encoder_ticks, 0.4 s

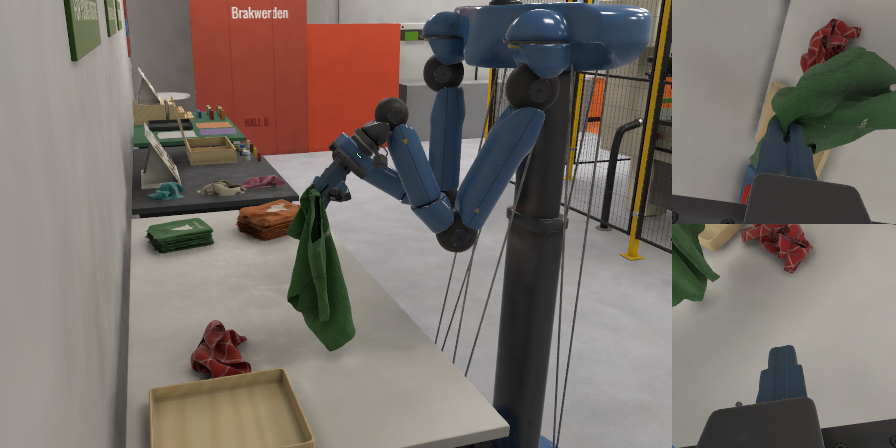R joints 28 -8 126 45 -95 -59, 454 -239 256, 56 50 -66, 69 -73 3, 0. L joints -16 18 138 -6 -112 -76, 531 111 437, 70 -9 -71, -72 -9 -69, 4. Torso joints 789. Base. Camera 908 1433 800, -28 -91 -31, -96 30 0
2370,1955,3482,2560,968,1380,0,1866,2254,3623,1974,773,1184,4,789,0,0,2048

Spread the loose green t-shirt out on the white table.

2390,1891,3532,2625,1052,1410,0,1857,2344,3611,1974,777,1188,1,788,0,0,2048
